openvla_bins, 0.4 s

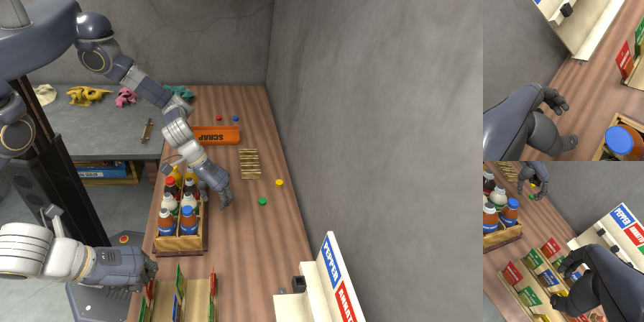R -230 249 598, -4 76 65, 91 -25 34, 37, tips 15 21 125, 23 73 125, 6 73 126, -10 40 66, -21 39 60. L -83 122 873, -4 75 66, -90 -31 30, 41, tips 16 -19 125, 24 -75 125, 6 -75 125, -10 -40 66, -21 -39 59. Base. Camera 834, 4 -75 -66

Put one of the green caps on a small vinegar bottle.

128 128 128 128 128 128 100 128 128 128 128 128 128 128 128 128 128 128 128 128 128 128 177 129 184 127 135 134 111 127 128 127 128 128 128 128 128 128 128 128 128 128 128 128 128 128 128
